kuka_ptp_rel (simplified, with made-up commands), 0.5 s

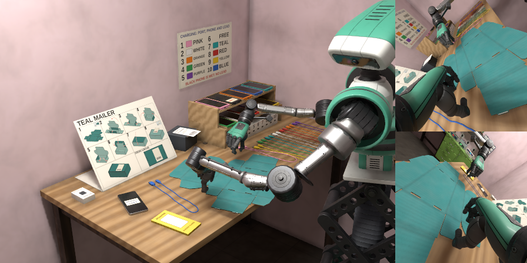R joints 44 28 -33 73 83 -75 -72, 550 -125 48, 9 16 -98, 7 98 17, 27, tips 16 18 106, 16 76 108, 6 43 74, -10 40 66, -22 39 60. L joints 44 36 -32 71 88 -77 -76, 546 197 49, 8 -13 -99, -9 99 -14, 27, tips 16 -17 107, 16 -76 108, 6 -43 74, -10 -40 66, -21 -39 60. Torso joints 279. Base. Camera -96 1638 921, 40 -84 -38, -91 -42 -2

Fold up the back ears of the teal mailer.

R: PTP_REL {A1 -0.84, A2 -0.26, A3 0.03, A4 -3.41, A5 0.08, A6 0.78, A7 -3.74}
L: PTP_REL {A1 -1.15, A2 -1.33, A3 -0.37, A4 -2.98, A5 -0.47, A6 1.61, A7 -2.72}
